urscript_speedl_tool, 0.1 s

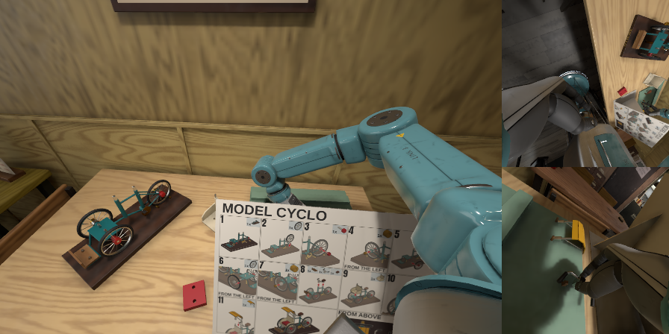R 137 548 383, 0 100 1, 84 1 -54, 0, tips 15 35 124, 16 58 125, 6 44 70. L -496 345 -24, 95 0 31, 0 -100 0, 9, tips 15 -30 124, 15 -64 126, 6 -43 74. Base. Head -36 39. Camera 593, 0 62 78, 100 0 0

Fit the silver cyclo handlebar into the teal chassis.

speedl(in_tool([0.001, -0.001, -0.070, 0.00, 0.00, 0.00]), a=5) # right
rq_move(255) # right
set_thumb([0.000, 0.000, 0.000]) # right
set_index([0.000, 0.000, 0.000]) # right
set_middle([0.000, 0.000, 0.000]) # right
speedl(in_tool([0.000, 0.000, 0.000, 0.00, 0.00, 0.00]), a=5) # left
rq_move(232) # left
set_thumb([0.000, 0.000, 0.000]) # left
set_index([0.000, 0.000, 0.000]) # left
set_middle([0.000, 0.000, 0.000]) # left
set_base([0.000, 0.000, 0.00])
set_head([0.00, 0.00])
